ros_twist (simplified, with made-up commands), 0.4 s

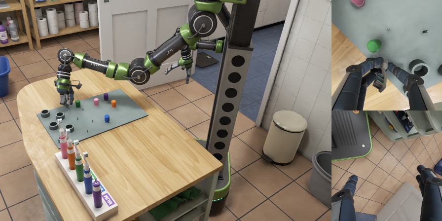R 185 -220 760, 36 0 -93, 93 0 36, 126, tips 0 -75 146, 12 74 147, -12 74 147. L 682 337 860, 0 -7 -100, 4 100 -7, 2, tips 0 8 145, 12 -16 147, -12 -7 146. Base. Camera 103 1579 1806, 6 -80 -59, -99 -12 6

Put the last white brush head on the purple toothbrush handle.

right_twist: {linear: {x: 0.000, y: 0.000, z: 0.000}, angular: {x: 0.00, y: 0.00, z: 0.00}}
right_gripper: {position: 0.126}
right_thumb: {thumb_x: 0.000, thumb_y: 0.000, thumb_z: 0.000}
right_index: {index_x: 0.000, index_y: 0.000, index_z: 0.000}
right_middle: {middle_x: 0.000, middle_y: 0.000, middle_z: 0.000}
left_twist: {linear: {x: -0.101, y: 0.080, z: 0.158}, angular: {x: 0.00, y: 0.00, z: 0.00}}
left_gripper: {position: 0.000}
left_thumb: {thumb_x: 0.000, thumb_y: 0.000, thumb_z: 0.000}
left_index: {index_x: 0.000, index_y: 0.000, index_z: 0.000}
left_middle: {middle_x: 0.000, middle_y: 0.000, middle_z: 0.000}
cmd_vel: {linear: {x: 0.000, y: 0.000}, angular: {z: 0.000}}
